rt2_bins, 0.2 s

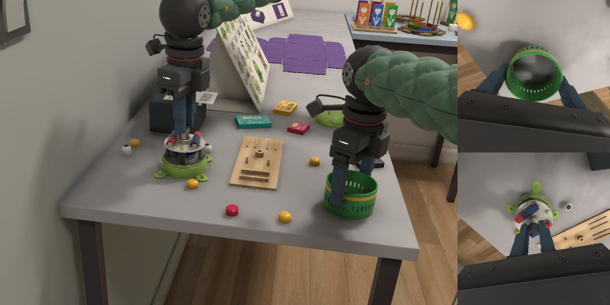R 896 -11 96, 0 0 -100, -51 -86 0, 19. L 598 121 39, 0 0 -100, -69 -72 0, 88. Camera 862 858 474, -6 -89 -45, -100 4 4

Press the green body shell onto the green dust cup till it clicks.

0 128 129 127 128 128 128 234 128 128 128 128 128 128 58
